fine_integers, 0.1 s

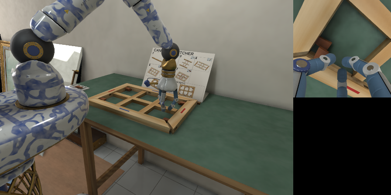R 451 -272 59, 0 1 -100, 99 14 0, 17, tips 0 -21 147, 7 4 147, -18 10 149. Base. Camera -218 -581 404, 79 49 -38, 54 -84 3
45095,-27203,5901,-20600,-23624,-58,1682,0,-2108,14656,654,429,14706,-1762,1014,14868,0,0,0

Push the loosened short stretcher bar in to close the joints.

45902,-29785,6674,-24307,-19740,58,1707,0,-2140,14665,666,473,14704,-1759,1019,14863,1,-6,-1
